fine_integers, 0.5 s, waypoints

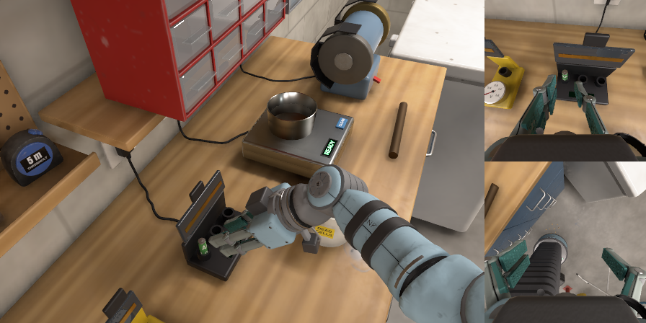R 553 -212 246, 0 0 -100, 0 -100 0, 120. L 368 639 115, 43 56 -71, 79 -62 0, 32. Camera -6 710 653, 69 -19 -70, -31 -95 -5
55259,-21156,24635,31415,-10,-15,11997,36807,63947,11510,-23634,-11497,-9734,3237

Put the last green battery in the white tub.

55281,-21161,24622,31417,-11,-15,11997,39760,67879,6608,-23436,-11641,-9836,3238
